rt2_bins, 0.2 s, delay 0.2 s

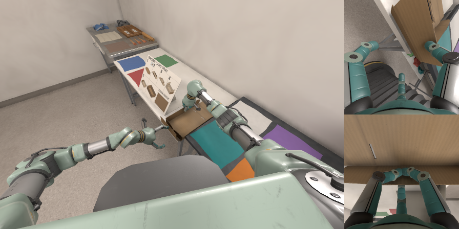R 639 -216 840, 16 8 -98, 5 99 9, 0, tips 0 -5 145, 6 3 146, -10 5 145. L 435 -4 871, 31 -63 -71, 32 -64 70, 109, tips 0 63 147, 54 -31 147, -54 -31 147. Base. Head -10 52. Camera 101 -13 1501, 60 -11 -79, -17 -98 0

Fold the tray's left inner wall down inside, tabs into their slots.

0 128 128 128 128 128 128 225 128 128 128 128 128 128 128 128 128 128 128 128 128 128 128 58 128 128 128 128 128 128 128 128 128 128 128 128 128 128
